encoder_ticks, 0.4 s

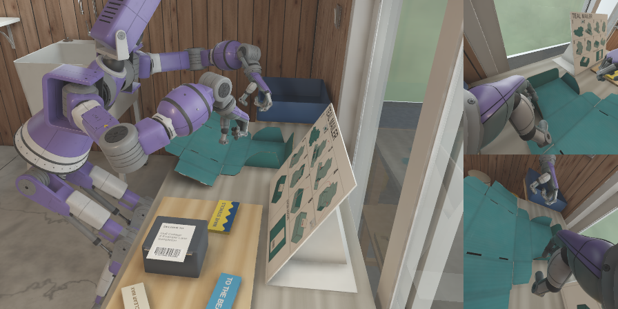R joints 117 52 -63 105 92 -78 -5, 533 -148 105, -4 -7 -100, 55 83 -8, 19, tips 16 23 108, 16 71 109, 6 44 72, -10 40 63. L joints 118 49 -69 90 103 -67 31, 578 114 112, -34 -48 -81, -92 35 18, 30, tips 16 -16 107, 16 -78 107, 6 -44 74, -10 -40 66. Torso joints 265. Base. Camera 650 -1244 646, -9 88 -47, 99 11 1
3375,2643,1328,3246,3092,1164,1992,19,16,23,108,16,71,109,6,44,72,-10,40,63,3391,2609,1258,3074,3218,1284,2406,30,16,-16,107,16,-78,107,6,-44,74,-10,-40,66,265,0,0,2048

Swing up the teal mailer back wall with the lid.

3305,2743,1359,3364,3204,1132,1777,30,16,16,108,16,78,109,6,43,74,-10,40,66,3260,2585,1328,2859,3387,1324,2320,30,15,-16,107,16,-78,108,6,-44,74,-10,-40,66,265,0,0,2048
